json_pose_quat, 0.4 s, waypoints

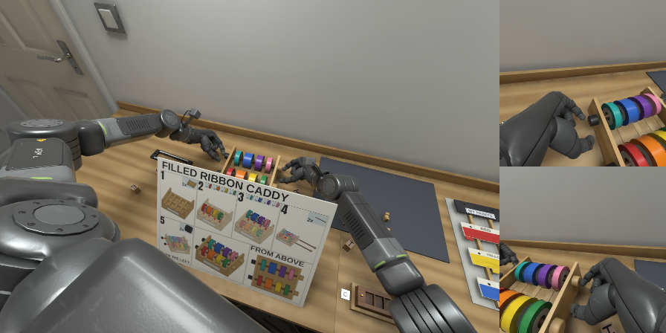R 522 196 58, -19 68 -71, 96 27 0, 22, tips 15 21 125, 15 73 125, 6 44 74, -10 40 66, -21 39 59. L 475 432 61, -3 -67 -74, -94 -24 26, 18, tips 16 -24 124, 14 -71 126, 6 -43 73, -10 -40 64, -22 -39 58. Base. Head 32 50. Camera 58 45 668, 54 34 -77, 53 -85 0
{"right": {"position": [0.522, 0.196, 0.058], "rotation": [0.304, -0.560, -0.735, -0.231], "gripper": 0.022, "thumb": [0.015, 0.021, 0.125], "index": [0.015, 0.073, 0.125], "middle": [0.006, 0.044, 0.074], "ring": [-0.010, 0.040, 0.066], "little": [-0.021, 0.039, 0.059]}, "left": {"position": [0.475, 0.432, 0.061], "rotation": [0.306, 0.762, -0.537, 0.194], "gripper": 0.018, "thumb": [0.016, -0.024, 0.124], "index": [0.014, -0.071, 0.126], "middle": [0.006, -0.043, 0.073], "ring": [-0.010, -0.040, 0.064], "little": [-0.022, -0.039, 0.058]}, "base": [0.000, 0.000, 0.000], "head": [0.560, 0.873]}

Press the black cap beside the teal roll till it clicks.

{"right": {"position": [0.521, 0.196, 0.059], "gripper": 0.021, "index": [0.015, 0.073, 0.126], "little": [-0.021, 0.039, 0.060]}, "left": {"position": [0.462, 0.428, 0.064], "rotation": [0.304, 0.766, -0.532, 0.196], "thumb": [0.016, -0.023, 0.124], "index": [0.014, -0.070, 0.126], "middle": [0.006, -0.044, 0.074], "ring": [-0.010, -0.040, 0.066], "little": [-0.022, -0.039, 0.060]}}
